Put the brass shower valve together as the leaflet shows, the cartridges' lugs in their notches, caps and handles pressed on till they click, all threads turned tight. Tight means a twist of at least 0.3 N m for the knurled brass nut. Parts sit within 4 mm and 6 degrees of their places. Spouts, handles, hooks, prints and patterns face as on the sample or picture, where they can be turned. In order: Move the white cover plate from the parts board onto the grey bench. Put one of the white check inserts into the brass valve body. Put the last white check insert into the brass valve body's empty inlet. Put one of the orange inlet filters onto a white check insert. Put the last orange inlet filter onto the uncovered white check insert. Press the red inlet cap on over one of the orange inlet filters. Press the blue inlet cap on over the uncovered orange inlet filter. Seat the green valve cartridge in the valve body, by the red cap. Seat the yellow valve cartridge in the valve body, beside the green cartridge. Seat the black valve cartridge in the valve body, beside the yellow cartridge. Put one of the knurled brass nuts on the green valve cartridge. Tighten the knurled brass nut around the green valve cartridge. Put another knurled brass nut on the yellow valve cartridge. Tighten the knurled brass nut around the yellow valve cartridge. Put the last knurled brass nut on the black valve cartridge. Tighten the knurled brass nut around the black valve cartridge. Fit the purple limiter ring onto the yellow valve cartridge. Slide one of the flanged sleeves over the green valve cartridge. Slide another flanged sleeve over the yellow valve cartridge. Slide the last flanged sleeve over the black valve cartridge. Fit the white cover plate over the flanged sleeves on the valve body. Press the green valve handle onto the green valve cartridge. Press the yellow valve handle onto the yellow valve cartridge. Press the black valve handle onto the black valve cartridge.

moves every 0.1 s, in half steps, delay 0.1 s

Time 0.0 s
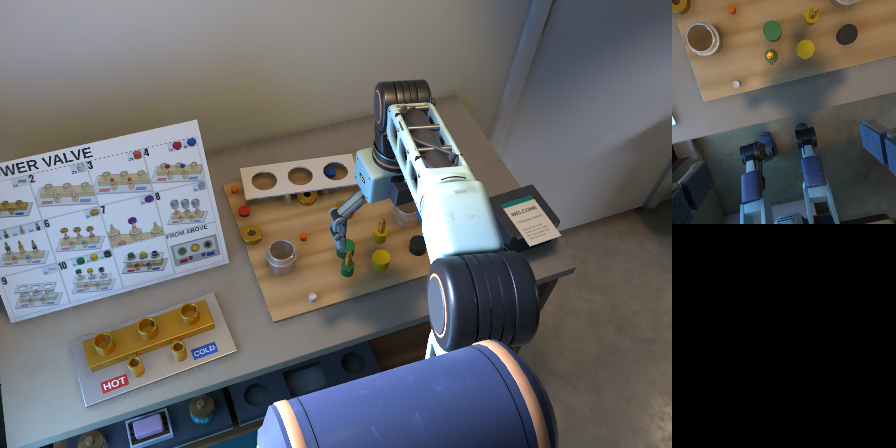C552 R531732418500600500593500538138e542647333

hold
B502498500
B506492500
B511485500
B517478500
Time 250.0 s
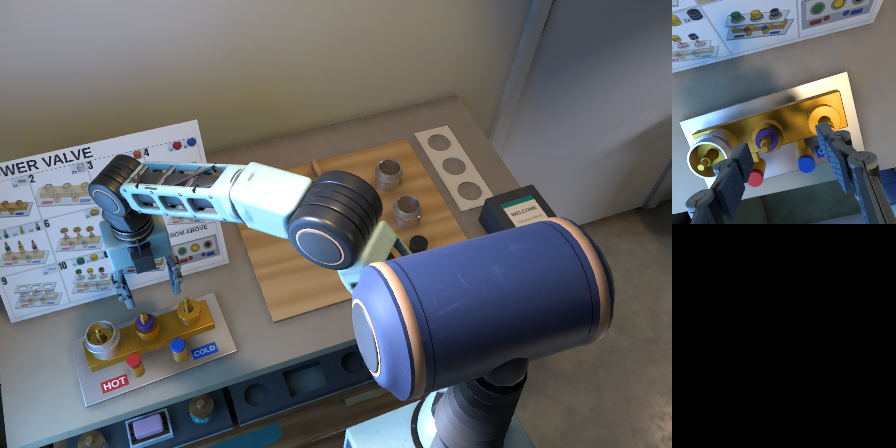C552 R436765410500600500592500539068e510666372

R594496555500488500500
R596496556500488500500
R599498557501486497500
R594500557501486497500
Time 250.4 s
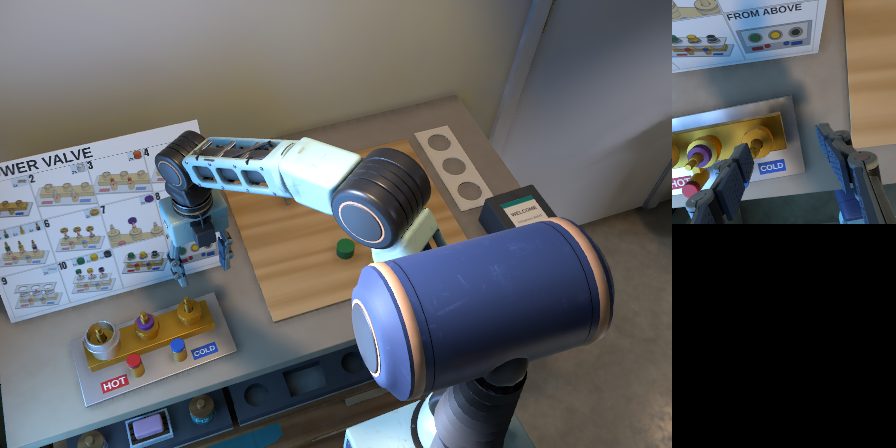C552 R457764422499600500588501548068e523659375

R596500556499486498500
R596500556500488500500
R595502554500488500500
R594504555501486497500
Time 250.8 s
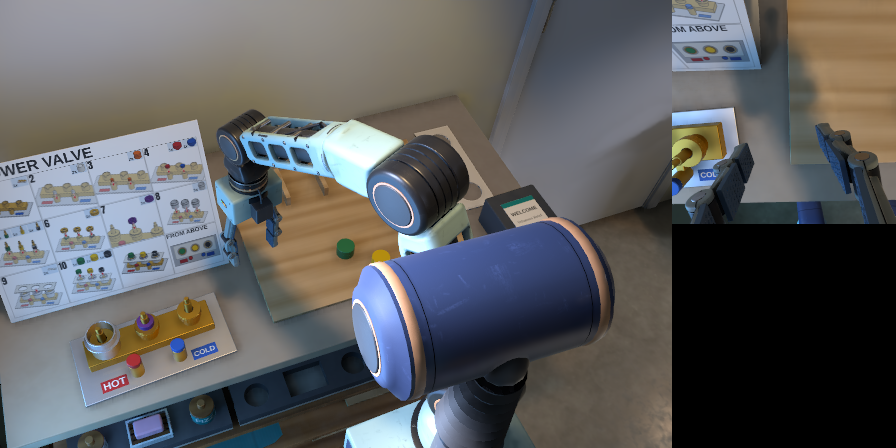C552 R478764434499600500582501557068e532655377

R594506557501486497500
R594506555500486500500
R596506556500486500500
R598508555501486497500
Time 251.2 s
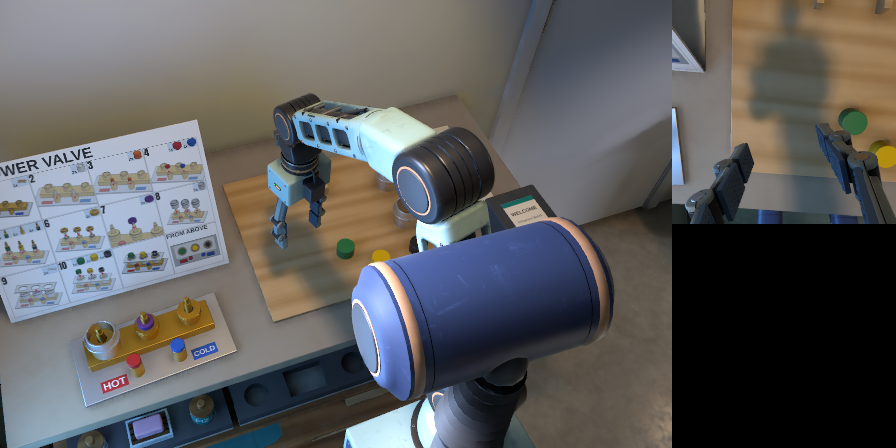C552 R498765446499600500576501565068e539654380

R596510556501486497500
R596510556500486500500
R597510558500484500500
R596510556502484499500e515512531
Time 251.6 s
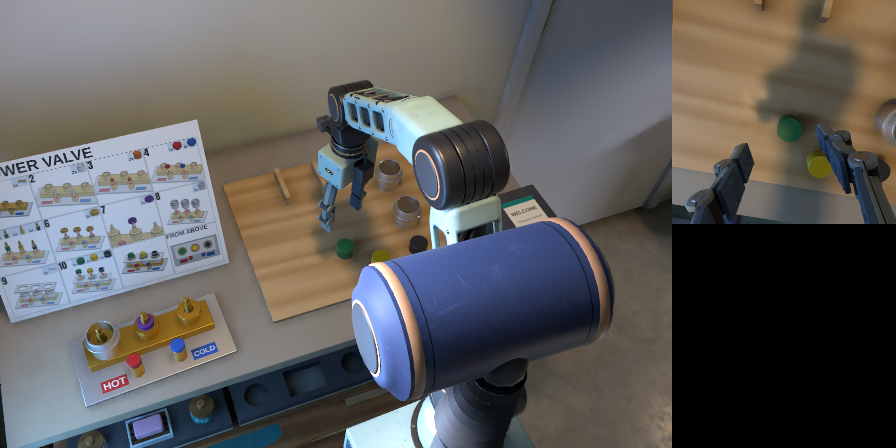C552 R520767458499600500568501573068e545655385

R594510555502486499500e515514533
R594512555501486497500
R594514555501486497500
R585520550500486500500
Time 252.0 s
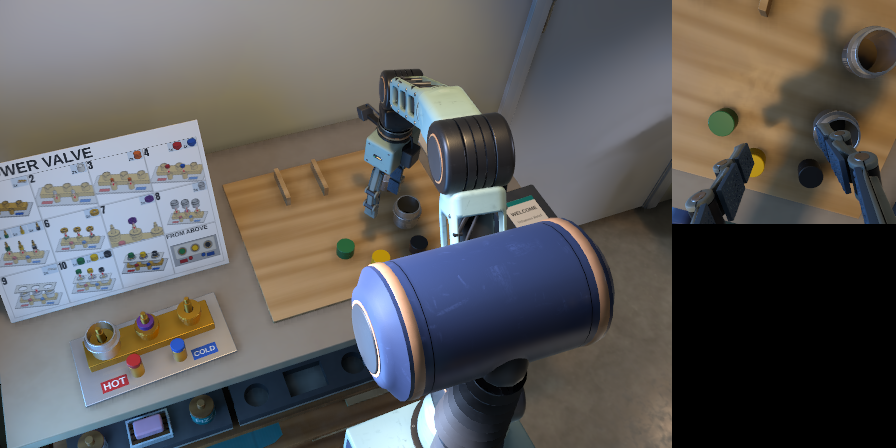C552 R540770470499600500559500580068e549658393

R554528532500490500500
R522532513502494499500
R503520501
hold
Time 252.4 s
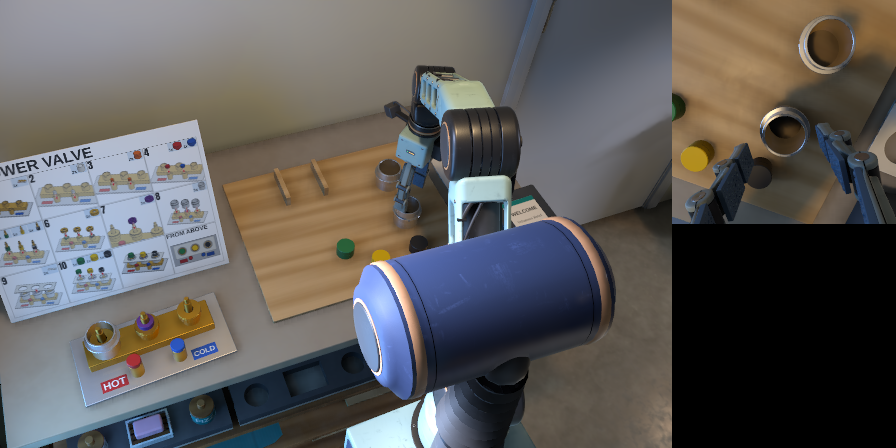C552 R553775477499600499553501585068e553662401

R498500501
hold
hold
R500500500
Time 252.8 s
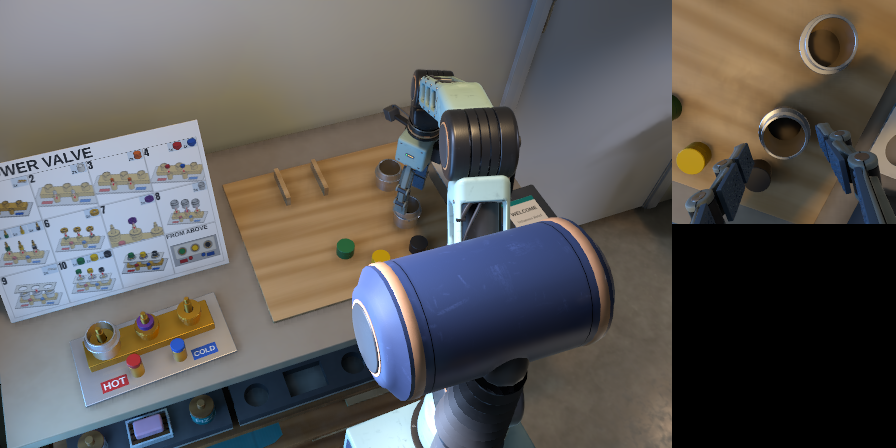C552 R553776477500600500553500585068e553662401

R500506500
R501516502
R501524502
R500528500
R500526500
